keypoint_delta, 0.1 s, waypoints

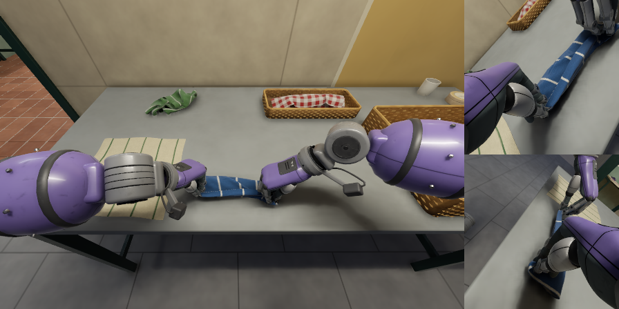R 106 427 223, 0 100 0, -100 0 2, 0, tips 15 43 126, 21 54 127, 4 51 126, -13 47 122. L -93 426 238, 0 100 0, -48 0 -88, 0, tips 13 -45 125, 22 -54 127, 4 -50 126, -13 -47 122. Base. Head 0 49. Camera 460, 0 75 66, 100 0 0

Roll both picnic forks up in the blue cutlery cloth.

R501506498504500500495500500t502523491i499486495m501493496r500500500 L500506498498500495503500503t504479492i497514495m500506497r500500500 B500500500 E503498
